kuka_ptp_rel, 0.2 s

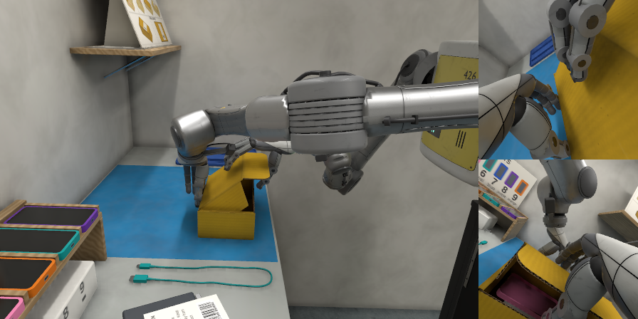R joints 23 15 -49 125 -31 -88 53, 576 -61 981, 53 -2 -85, 85 -2 53, 82, tips 11 1 134, 25 99 135, 7 99 135, -11 100 131. L joints 83 29 -85 77 105 -42 -26, 694 -65 917, 0 0 -100, -14 99 0, 54, tips 13 -16 134, 25 -85 135, 6 -86 135, -12 -86 132. Torso joints 744. Base. Camera 591 745 1316, 0 -94 -34, -100 -1 3

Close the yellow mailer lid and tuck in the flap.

R: PTP_REL {A1 0.06, A2 0.10, A3 0.39, A4 -1.33, A5 0.28, A6 1.31, A7 0.47}
R: GRIP(80.4)
L: GRIP(54.0)
